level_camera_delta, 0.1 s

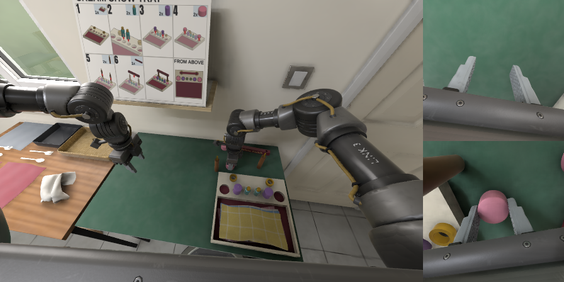R 100 636 400, 0 100 0, 15 0 99, 44. L -302 492 312, 0 100 0, 15 0 99, 55. Base. Head 3 49. Camera 1443, 0 75 66, 100 0 0

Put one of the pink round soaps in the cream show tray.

R500489499500500500490 L500500500 B500500500
